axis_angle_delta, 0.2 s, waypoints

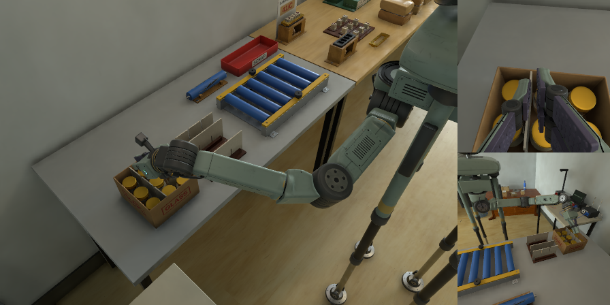R 692 587 146, 78 4 -62, 6 -100 1, 7. Base. Camera 66 881 880, 46 -49 -74, -76 -65 -4

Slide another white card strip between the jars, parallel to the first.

position: 0.5 -3.2 1.9; rotation: 0.00 0.00 1.00 11.5; gripper: 2.0
base: 0.1 -0.1 0.0
